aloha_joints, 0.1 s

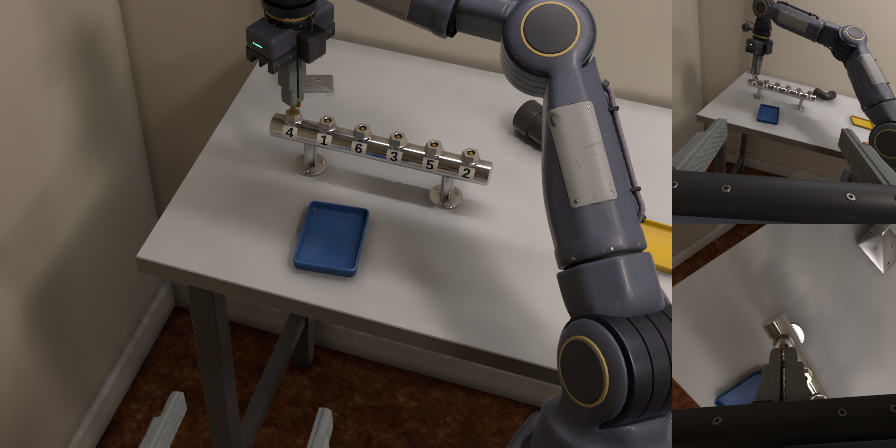R joints 48 43 59 52 -57 98 -165, 520 -495 121, -1 0 -100, -41 -91 0, 2. L joints 2 2 1 119 65 71 70, 360 46 255, 9 -98 -18, -98 -12 13, 110. Torso joints 430. Camera 185 394 894, 20 -65 -73, -95 -31 2
[0.033, 0.031, 0.021, 2.081, 1.143, 1.233, 1.220, 1.00, 0.842, 0.751, 1.022, 0.901, -0.986, 1.707, -2.873, 0.02, 0.430]

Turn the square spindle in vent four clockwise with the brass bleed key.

[0.032, 0.031, 0.021, 2.081, 1.143, 1.233, 1.220, 1.00, 0.842, 0.751, 1.022, 0.902, -0.986, 1.706, -2.869, 0.00, 0.430]
